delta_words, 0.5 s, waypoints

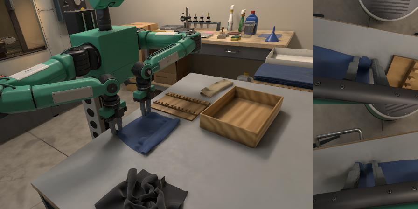R -203 501 719, -1 100 0, 57 0 82, 27. L -83 501 860, -1 100 -2, 58 2 82, 29. Base. Camera 514, -3 48 88, 100 6 0

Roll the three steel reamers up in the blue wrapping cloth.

R right 3 down 3 away 6 tipaway 0 close 14 L left 4 down 3 near 5 tipaway 0 close 19 B500500500
